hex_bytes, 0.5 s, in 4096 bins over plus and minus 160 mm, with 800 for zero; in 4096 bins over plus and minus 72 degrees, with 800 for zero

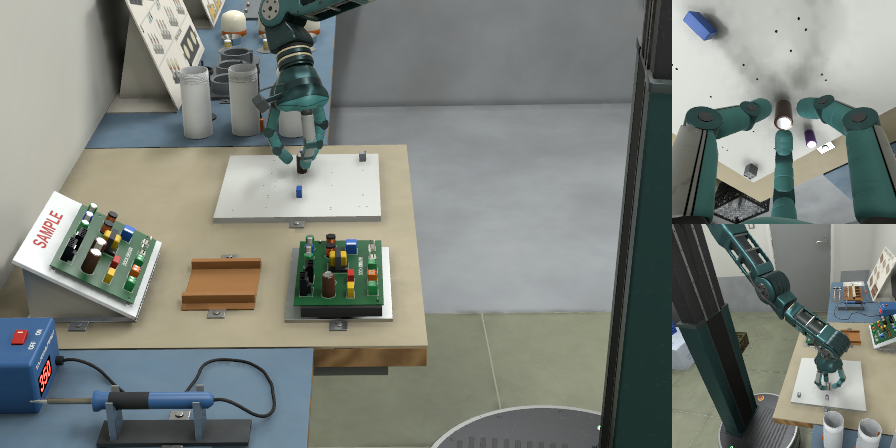R -75 719 1773, 0 100 0, -33 0 94, 29, tips 0 -22 152, 20 11 152, -20 12 152. Base. Camera 749, -1 43 90, 100 2 0

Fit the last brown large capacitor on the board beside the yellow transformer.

7FE804809800800800DA580083D8007C87E27FD83E7E77FC800800800
